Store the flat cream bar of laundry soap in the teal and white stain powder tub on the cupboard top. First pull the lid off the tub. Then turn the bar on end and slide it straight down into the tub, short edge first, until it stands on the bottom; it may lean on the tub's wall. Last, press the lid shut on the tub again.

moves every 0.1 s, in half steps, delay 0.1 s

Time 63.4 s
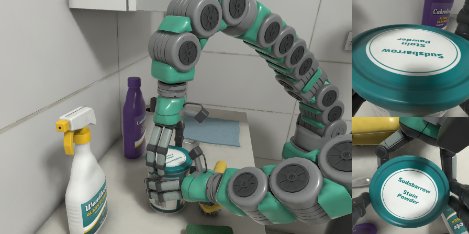C523 R502580374500600500461500408105t500437645i512559646m488559647e552510412 L502596375435536567572500569086t500553645i512450647m488449646e594528326

hold
Rt500514502i500489501m500489501
Rt500525502i500482501m500482501
Rt500534500i500475501m500475500
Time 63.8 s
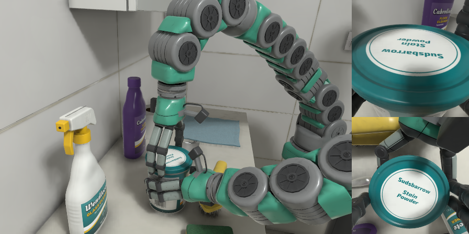C523 R502580374500600500461500408104t500437645i512559646m488558647e553510412 L502596375435536567572500569086t500553645i512450647m488449646e594528326

hold
R502506502t500534500i500475501
R502508500
R500512500m500475501
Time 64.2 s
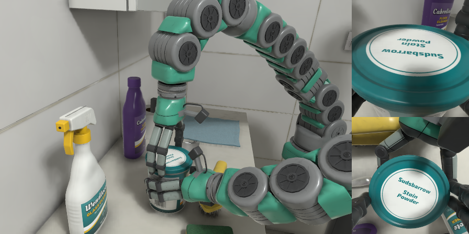C523 R502581374500600500461500408102t500438645i512558646m488558646e553510412 L502596375435536567572500569086t500553645i512450647m488449646e594528326

R500514500
R500516500
R502518500
R500518500
